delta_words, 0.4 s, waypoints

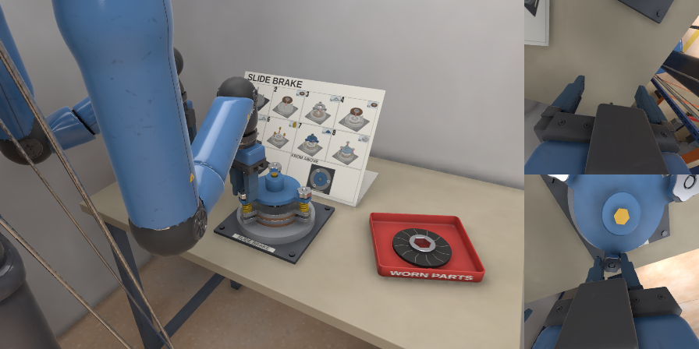R -59 471 702, 0 100 0, 72 0 -69, 32. L -221 434 837, 0 100 0, -34 0 -94, 94. Base. Camera 586, -2 52 85, 100 4 0

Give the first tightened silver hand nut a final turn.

R right 0 cw 45 close 32 L right 0 B500500500
